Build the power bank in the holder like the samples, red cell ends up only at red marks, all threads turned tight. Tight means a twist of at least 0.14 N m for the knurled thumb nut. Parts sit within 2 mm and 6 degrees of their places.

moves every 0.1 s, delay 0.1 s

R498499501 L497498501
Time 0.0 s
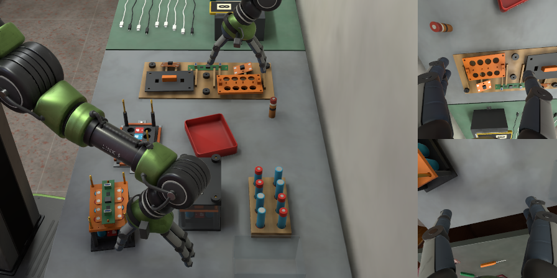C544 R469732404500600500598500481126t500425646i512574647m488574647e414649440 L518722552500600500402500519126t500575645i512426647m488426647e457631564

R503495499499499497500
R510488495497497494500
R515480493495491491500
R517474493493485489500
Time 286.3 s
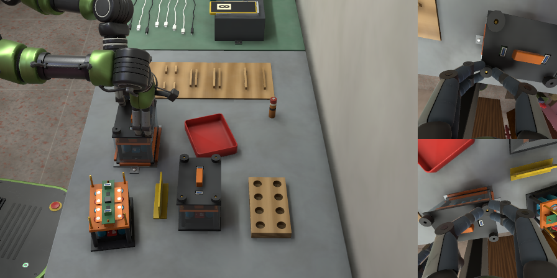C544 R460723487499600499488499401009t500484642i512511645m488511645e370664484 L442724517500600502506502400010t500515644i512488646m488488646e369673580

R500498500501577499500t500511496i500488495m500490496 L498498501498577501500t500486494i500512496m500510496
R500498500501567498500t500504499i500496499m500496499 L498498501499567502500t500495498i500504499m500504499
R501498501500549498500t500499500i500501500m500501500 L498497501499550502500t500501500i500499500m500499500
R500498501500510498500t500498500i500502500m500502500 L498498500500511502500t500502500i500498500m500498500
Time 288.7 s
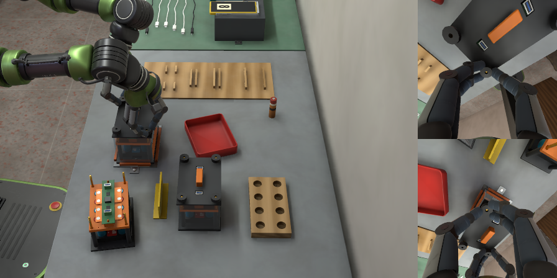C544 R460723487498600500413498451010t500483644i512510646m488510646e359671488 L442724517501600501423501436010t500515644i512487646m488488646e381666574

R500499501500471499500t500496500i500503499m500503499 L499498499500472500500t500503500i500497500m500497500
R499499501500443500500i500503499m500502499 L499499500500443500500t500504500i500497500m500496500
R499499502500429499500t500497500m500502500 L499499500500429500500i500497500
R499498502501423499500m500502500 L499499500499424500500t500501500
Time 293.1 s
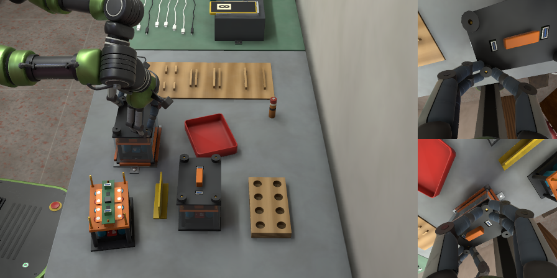C544 R460723487499600499439498421009t500483644i512510646m488509645e364668486 L442724517501600502455502411010t500514644i512486646m488488646e375670577

R501499500500549498500t500499500i500501500m500501500 L499497500499550502500t500501500i500499500m500499500
R500499500500510498500t500498500i500502500m500502500 L499498500499511501500t500502500i500498500m500498500
R500499501500472499500t500497500i500503500m500503500 L499498499500473501500t500503500i500496500m500496500
R499499501500443500500t500497500i500503499 L499499499500444500500t500503500
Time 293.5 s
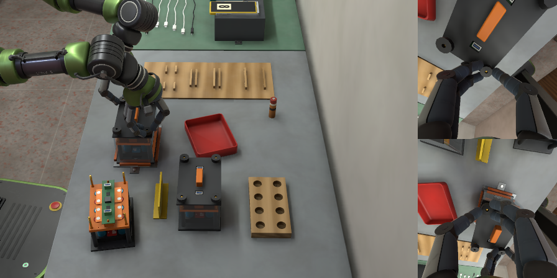C544 R460723487500600500406500466013t500482644i512513647m488511646e357672489 L442724517501600500414501450014t500516645i512484646m488486646e383664572

R499498501500428500500t500497500 L499498499500430500500m500497500
R499498502501422499500m500502500 L499499500499424500500
R499498502502420499500t500496502i500497501m500498501 L499498500499422500500t500498501i500503501m500503501
R498498503502420500500i500497501 L499498500498422500500t500497501
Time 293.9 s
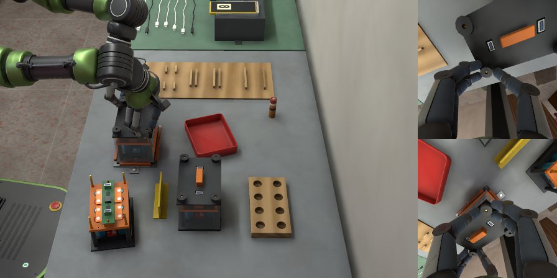C544 R460723487499600498447498415019t500478644i512515646m488513646e365668485 L442724517500600502463502407020t500519645i512481646m488483646e374671578

R498497502502423500500 L499498500498424499500
R498497502502433500500t500505499i500497499m500497499 L499499500498434499500i500505500m500504500
R498497502502450501500t500514495i500491496m500491496 L500499499498451498500t500496499i500503499m500504499
R499498503501489501500t500522491i500485493m500486493 L500499499499490499500t500487495i500508497m500510496
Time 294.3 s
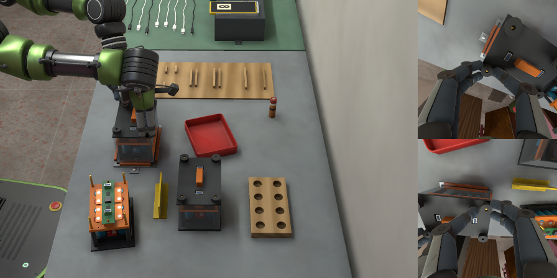C544 R460723487501600499527499404020t500476646i512513647m488511647e378657483 L442724517499600502543502410015t500518646i512485647m488486647e364676582

R499498503500528500500t500519491i500484492m500486493 L499499499499528499500t500481491i500513494m500514493
R499498502500558500500t500514495i500485494m500488495 L498499500500557500500t500487494i500510496m500511495
R500498501500572499500t500514495i500484493m500486494 L497498500499571500500t500487495i500511496m500511496
R500498501501577499500t500511496i500486494m500488495 L498498500499577500500t500486494i500512496m500512496
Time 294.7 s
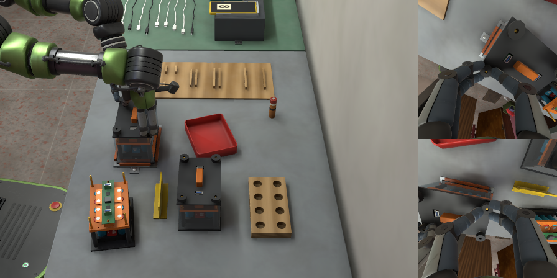C544 R460723487500600499519499402009t500484642i512512646m488508645e377658483 L442724517500600502535502406010t500514645i512487646m488488646e365675582

R500499501501579499500t500514494i500485493m500487494 L498498500498579501500t500483493i500514495m500514495
R501499501501579499500t500516494i500485493m500487494 L498498500498579501500t500480491i500515494m500515494
R501499500501577498500t500512495i500488495m500490495 L498498500498577502500t500484493i500512495m500512495
R501499500501567498500t500504499i500496499m500497499 L498498500499566502500t500495498i500504498m500504498
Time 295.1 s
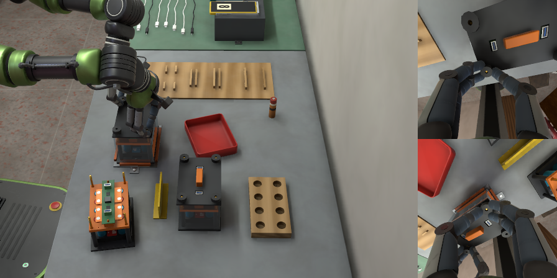C544 R460723487498600499439498421008t500484643i512511646m488508645e364668486 L442724517501600502454502411009t500515645i512487646m488489646e375670577

R501499500500550498500t500499500i500501500m500501500 L498498500499549502500t500501500i500499500m500499500
R501499500500511498500t500497500i500502500m500502500 L499498500499510501500t500503500i500498500m500498500
R500499500499472499500t500496500i500503499m500502499 L499498499500472500500t500503500i500497500m500497500
R499499500499442499500t500497500m500501499 L499499499500443500500t500504500i500496500m500496500
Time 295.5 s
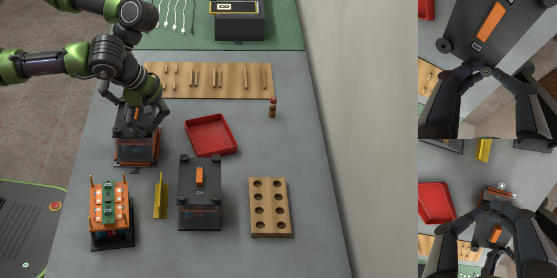C544 R460723488499600501406500467013t500482643i512513646m488511646e357672489 L441724517500600500413500450013t500516645i512485646m488486647e383664572

R499498501500428499500 L499499499500429500500t500505500i500495500m500492500
R499498501501422499500i500501500m500501500 L499499500499424500500t500503500m500493499
R500498501502420499500t500495502i500498501m500504502 L500498500499422500500t500497501i500504501m500505500
R499498502502420500500 L500498500499422499500t500492500i500504500m500505500
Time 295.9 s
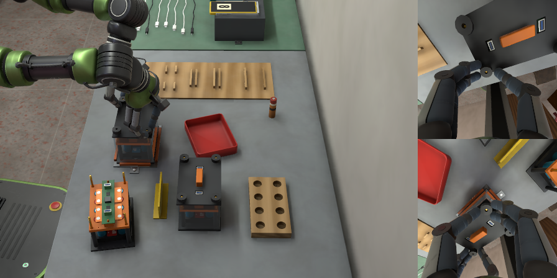C544 R459723487499600498446498416017t500479643i512515645m488512645e364668485 L442724517500600502463502407023t500521645i512481646m488480647e374671578

R498497502502422500500t500496502i500497501 L499498500499424499500t500494500i500505500m500506500
R498497502502433501500t500502500i500499499m500498499 L499499500498434498500t500498500i500506500m500505500
R498497502502446501500t500512497i500493497m500490497 L500499500498447498500t500495498i500505499m500504499
R498497503501465501500t500520493i500486494m500484494 L500499500498466498500t500486494i500510496m500510496
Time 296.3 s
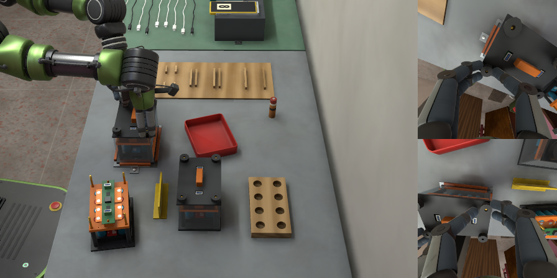C544 R460723487501600499527499404022t500475645i512513647m488515647e378657483 L442724517499600502543502410015t500517646i512485647m488485647e364676582

Rt500520492i500485494m500485494 Lt500484493i500510495m500511495
Rt500517493i500483493m500487494 Lt500487494
Rt500514495m500487495 Lt500486495i500511496m500511496
Ri500486494 Lm500512496
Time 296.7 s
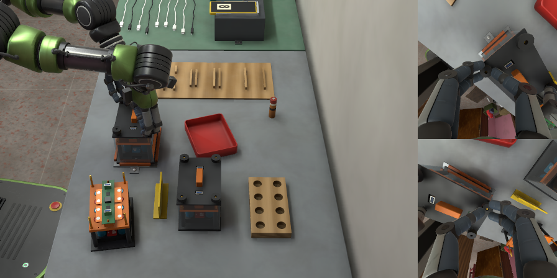C544 R460723487500600500554500416005t500487641i512511646m488508645e384652483 L442724517500600500567500425010t500514644i512487646m488487646e361676582

Rt500510496i500485494 Lt500487495
R498501502500504500500t500511495m500487494 L499498500500504500500t500484492i500514494m500515494
R498501502500524500500 L498498500500523501500t500482491i500516493m500516493
R499501502500548499500 L498499500500546501500
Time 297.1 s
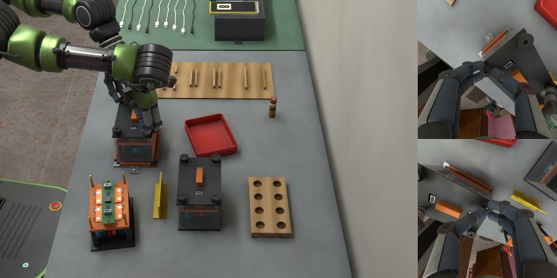C544 R460723487500600500553500415003t500489641i512510646m488507645e384651483 L442724517500600500565500424010t500514644i512486646m488487646e361676582

R499501502500566499500 L498498500500564500500
R499501501500575499500 L497498500499574500500i500515494
R500501501501579500500 L498498500499578500500m500514494
R500501501501581500500 L498498500498579501500
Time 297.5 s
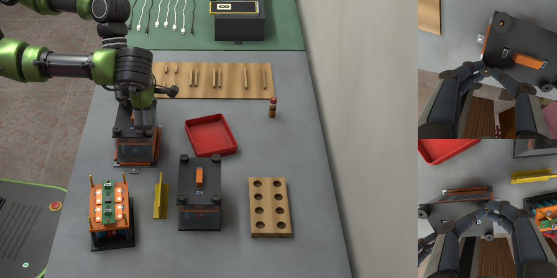C544 R460723487500600499490499401003t500488642i512509646m488507645e374661483 L442724517500600502506502400009t500514645i512487646m488488646e367674581

R501501501501581499500 L498498501498579501500
R501501500501579498500t500511495 L498498501498577502500t500486494i500511496m500511496
R501501500501568497500t500507498i500492496m500494497 L498498501499567502500t500495499i500504499m500504499
R501501499501551497500t500497502i500503499m500506500 L498498501499550502500t500501500i500499500m500499500
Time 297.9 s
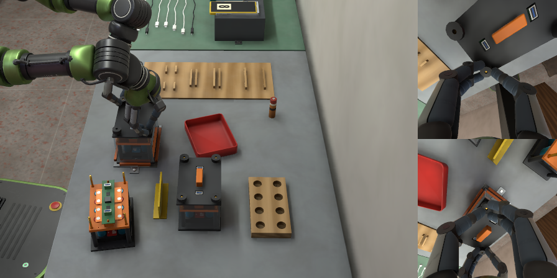C544 R459723487498600499418498442003t500488642i512509646m488506645e361670487 L442724517501600501429501429010t500514645i512487646m488488646e378668576

R501501500500512498500t500491504i500511501m500513502 L499498500500511501500t500502500i500498500m500498500
R500501500500473499500t500489504i500512501m500515502 L499499500500472501500t500503499i500497499m500497499
R499502501500444500500t500487505i500511502m500513502 L499499500500443500500t500504499i500496499m500496499
R499502502501430500500t500486505i500505501m500506501 L499499500500429500500t500505500i500494500m500494500
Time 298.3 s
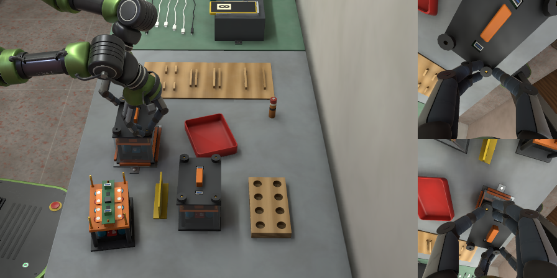C544 R460722487499600499413499450017t500484643i512518646m488518646e358671488 L442724517500600501423501436016t500517645i512484646m488485646e382665573

R499501503501424499500t500490502i500501500 L499499500499424500500
R500497502502422499500t500503500i500495500m500495500 L499498500499422500500t500498501i500503501m500503501
R499497502502421499500t500508499m500494500 L499498500499422499500t500491501i500504501m500504501
R499497501502423500500t500514499i500495500 L499498500499424499500i500505500m500505500
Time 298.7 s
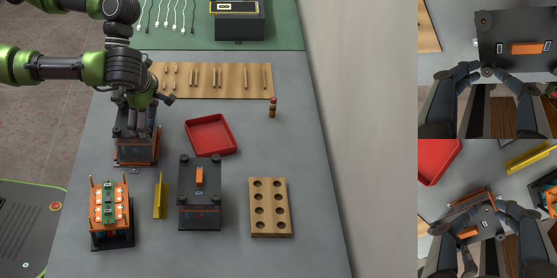C544 R460724487499600498466498406030t500474647i512521647m488521647e368665485 L442724517500600502483502401023t500521645i512480646m488480646e371672579

R498497501502433500500t500507499i500494500m500494500 L500498499498434499500t500501500i500506500m500506500
R498497502502450501500t500502500i500495500m500494500 L501499500498451498500t500497498i500503499m500503499
R498498501501489501500t500504498i500499499m500498499 L500500500499490499500t500490495i500507497m500507497
R499498501500528500500t500511496i500495498m500495498 L498500500500528499500t500482492i500511495m500511495
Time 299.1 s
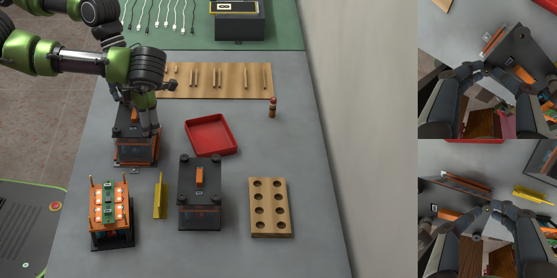C544 R460723487500600500543500410015t500482646i512514647m488514647e381655483 L442724517499600500557501418014t500517645i512485647m488486647e363676582

R499499501500558500500t500516493i500491495m500491495 L498499500500557500500t500478490i500515494m500516493
R500498500500572499500t500517493i500490496m500489495 L497499500499571500500t500481492i500513495m500514495
R500498500501577499500t500519491i500488495m500487494 L497498500499577500500t500479490i500514494m500515493
R500497500501579499500t500521490i500487495m500486494 L498498500498579501500m500514494
